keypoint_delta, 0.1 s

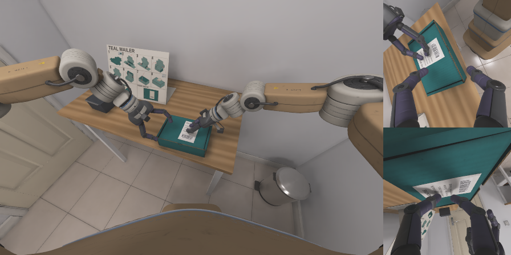R -6 476 372, -65 74 16, -42 -18 -89, 18, tips 0 -20 147, 0 14 147. L -120 420 321, 52 86 0, -61 37 -70, 79, tips 0 48 146, 0 -47 146. Base. Head 0 52. Camera 1432, 0 79 62, 100 0 0

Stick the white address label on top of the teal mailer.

R502509503498500495502501503t500505499i500500500 L482488479468516540503498502t500500500i500500500 B500500500
